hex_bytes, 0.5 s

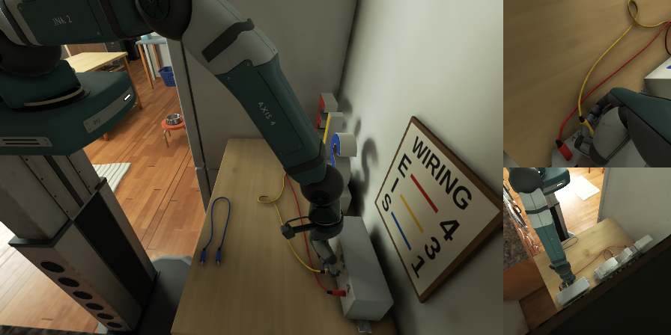R 165 510 256, 29 70 -65, 2 67 74, 0, tips 19 35 106, 19 56 108, 6 45 62. Base. Camera 541, -2 62 79, 100 3 0

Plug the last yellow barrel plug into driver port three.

7947EA80D800800800FFF8018107E88007F37E7800800800800800800
